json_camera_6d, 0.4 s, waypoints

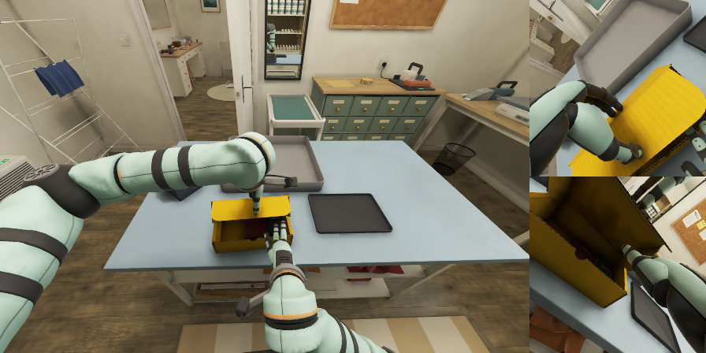R 35 208 459, 2 52 86, 7 -86 51, 24, tips 46 87 63, 22 119 84, 4 128 86. L -24 66 469, 1 83 55, 11 55 -83, 51, tips 12 -7 104, 18 -71 105, 3 -71 105. Base. Head -5 34. Camera 554, 1 -74 -68
{"right": {"position": [0.035, 0.208, 0.459], "rotation": [-0.998, -0.044, 0.053, 0.065, -0.856, 0.514], "gripper": 0.024, "thumb": [0.046, 0.087, 0.063], "index": [0.022, 0.119, 0.084], "middle": [0.004, 0.128, 0.086]}, "left": {"position": [-0.024, 0.066, 0.469], "rotation": [0.994, -0.067, 0.084, 0.107, 0.550, -0.829], "gripper": 0.051, "thumb": [0.012, -0.007, 0.104], "index": [0.018, -0.071, 0.105], "middle": [0.003, -0.071, 0.105]}, "base": [0.000, 0.000, 0.000], "head": [-0.088, 0.588]}

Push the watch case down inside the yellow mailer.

{"right": {"position": [0.034, 0.202, 0.491], "rotation": [-0.991, -0.004, 0.133, 0.094, -0.730, 0.677], "gripper": 0.024, "thumb": [0.046, 0.087, 0.062], "index": [0.023, 0.121, 0.081], "middle": [0.004, 0.130, 0.084]}, "left": {"position": [-0.025, 0.066, 0.468], "rotation": [0.994, -0.068, 0.083, 0.107, 0.550, -0.828], "gripper": 0.050, "thumb": [0.012, -0.007, 0.104], "index": [0.018, -0.071, 0.105], "middle": [0.003, -0.071, 0.105]}, "base": [0.000, 0.000, 0.000], "head": [-0.087, 0.590]}
